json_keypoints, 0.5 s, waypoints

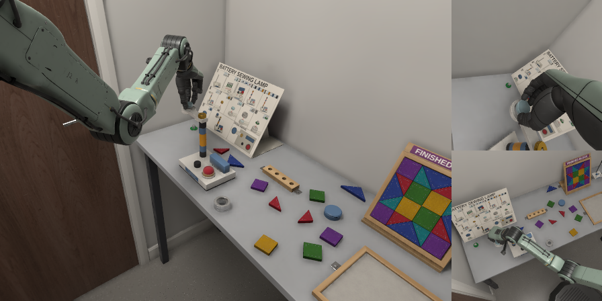R 758 194 228, 0 0 -100, 96 27 0, 29, tips 19 31 149, 31 81 150, 7 79 150, -13 52 67. Base. Camera -82 -475 704, 72 43 -54, 52 -85 2
{"arm": {"points": [758.8, 194.4, 348.5, 734.6, 187.7, 228.6, 782.2, 201.0, 228.4], "thumb": [19.1, 31.2, 148.6], "index": [30.9, 80.7, 149.6], "middle": [7.4, 78.7, 149.7], "ring": [-13.4, 51.8, 67.3]}, "base": [0.0, 0.0, 0.000]}

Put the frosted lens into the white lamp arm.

{"arm": {"points": [759.8, 193.1, 342.2, 742.5, 188.0, 222.3, 775.8, 197.3, 222.1], "thumb": [19.5, 46.2, 144.8], "index": [30.0, 74.4, 148.0], "middle": [7.3, 70.8, 146.9], "ring": [-13.4, 51.9, 67.3]}}
